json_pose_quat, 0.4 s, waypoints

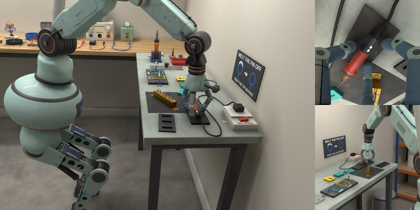R 509 -299 30, 8 -1 -100, -100 -4 -8, 48, tips 0 -30 146, 32 17 146, -26 15 147. Base. Camera 243 -1090 462, 13 88 -46, 99 -12 6
{"arm": {"position": [0.509, -0.299, 0.030], "rotation": [0.025, -0.719, 0.694, -0.034], "gripper": 0.048, "thumb": [0.000, -0.030, 0.146], "index": [0.032, 0.017, 0.146], "middle": [-0.026, 0.015, 0.147]}, "base": [0.000, 0.000, 0.000]}

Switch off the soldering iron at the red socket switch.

{"arm": {"position": [0.511, -0.301, 0.065], "gripper": 0.044, "thumb": [0.000, -0.030, 0.147], "index": [0.026, 0.015, 0.147], "middle": [-0.026, 0.014, 0.147]}}
